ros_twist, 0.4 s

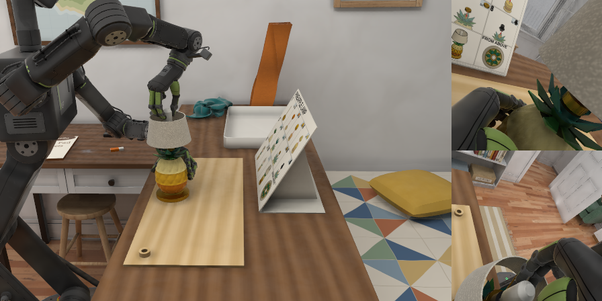R 418 -116 274, 1 0 -100, -81 -59 -1, 18, tips 14 30 124, 24 63 125, 7 62 125, -10 43 56, -22 42 51. L 422 -108 89, -24 -91 -34, -97 26 0, 96, tips 15 9 124, 21 -104 125, 4 -102 125, -12 -100 122, -28 -98 106. Base. Camera 458 -1341 650, 10 92 -38, 99 -11 -1

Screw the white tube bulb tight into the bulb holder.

right_twist: {linear: {x: 0.002, y: 0.002, z: -0.001}, angular: {x: 0.01, y: 0.01, z: -2.16}}
right_gripper: {position: 0.003}
right_thumb: {thumb_x: 0.000, thumb_y: 0.000, thumb_z: 0.000}
right_index: {index_x: 0.000, index_y: 0.000, index_z: 0.000}
right_middle: {middle_x: 0.000, middle_y: 0.000, middle_z: 0.000}
right_ring: {ring_x: 0.000, ring_y: 0.000, ring_z: 0.000}
right_little: {little_x: 0.000, little_y: 0.000, little_z: 0.000}
left_twist: {linear: {x: 0.001, y: 0.000, z: 0.000}, angular: {x: 0.00, y: 0.00, z: 0.00}}
left_gripper: {position: 0.082}
left_thumb: {thumb_x: 0.000, thumb_y: 0.000, thumb_z: 0.000}
left_index: {index_x: 0.000, index_y: 0.000, index_z: 0.000}
left_middle: {middle_x: 0.000, middle_y: 0.000, middle_z: 0.000}
left_ring: {ring_x: 0.000, ring_y: 0.000, ring_z: 0.000}
left_little: {little_x: 0.000, little_y: 0.000, little_z: 0.000}
cmd_vel: {linear: {x: 0.000, y: 0.000}, angular: {z: 0.000}}
